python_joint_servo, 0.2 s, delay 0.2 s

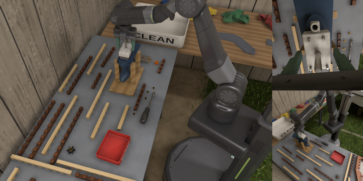R joints -13 41 67 0 72 79, 633 61 253, -1 0 -100, -91 -41 1, 69. Torso joints 439. Base. Camera -104 867 1115, 43 -52 -74, -77 -64 0
arm.servo_j([-0.219, 0.719, 1.165, -0.001, 1.265, 1.371])
arm.gripper.move(0.069)
torso.move(0.439)
base.move(0.000, 0.000, 0.000)

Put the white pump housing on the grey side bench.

arm.servo_j([-0.216, 0.728, 1.182, 0.004, 1.231, 1.366])
arm.gripper.move(0.029)
